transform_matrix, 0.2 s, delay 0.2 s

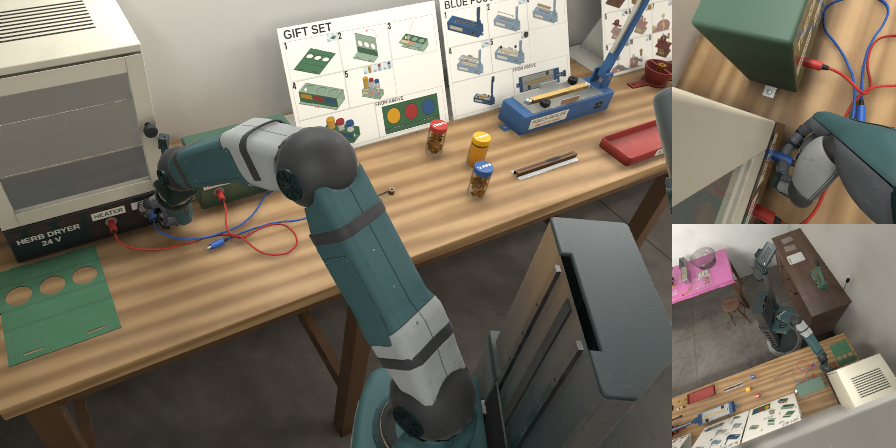R 581 -409 35, 83 -10 -55, -55 -31 -77, 1, tips 16 36 106, 18 58 109, 6 45 63. Base. Camera 208 396 858, 0 -71 -70, -100 -6 6
matrix: 0.094 -0.554 0.827 0.581 -0.945 -0.312 -0.101 -0.409 0.314 -0.772 -0.553 0.035; gripper: 0.001; thumb: 0.016 0.036 0.106; index: 0.018 0.058 0.109; middle: 0.006 0.045 0.063
base: 0.000 0.000 0.000

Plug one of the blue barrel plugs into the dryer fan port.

matrix: 0.095 -0.552 0.828 0.582 -0.945 -0.313 -0.100 -0.410 0.314 -0.773 -0.551 0.035; gripper: 0.018; thumb: 0.016 0.024 0.107; index: 0.017 0.070 0.108; middle: 0.006 0.044 0.070
